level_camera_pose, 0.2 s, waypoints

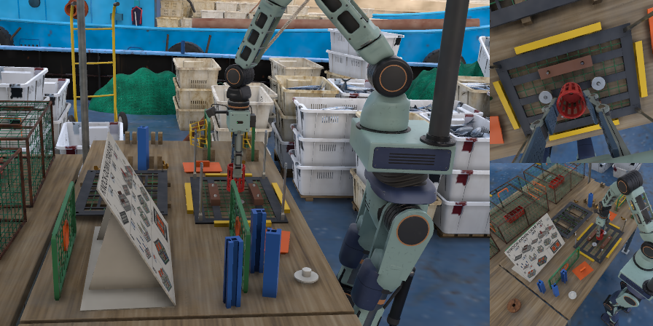R -1 578 1757, 1 100 0, -12 0 99, 52. Base. Camera 681, 1 31 95, 100 -4 0
R500644689501600500488500599052 B500500500

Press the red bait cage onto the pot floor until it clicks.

R500647689500600500488500599043
